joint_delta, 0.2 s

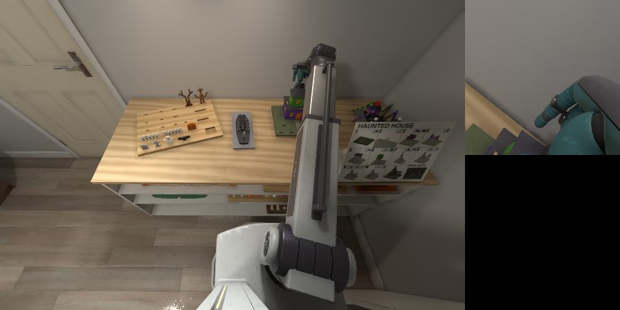R joints 15 100 191 11 -62 -17, 809 -151 256, 5 -1 -100, 100 1 5, 13, tips 21 23 122, 21 73 123, 5 29 74, -8 26 70, -17 29 63. Torso joints 613. Base. Head 0 57. Camera 24 170 800, 54 0 -84, 0 -100 0

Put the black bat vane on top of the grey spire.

R460492473486507528499t500500500i500500500m500500500r500500498l501501501 B500500500
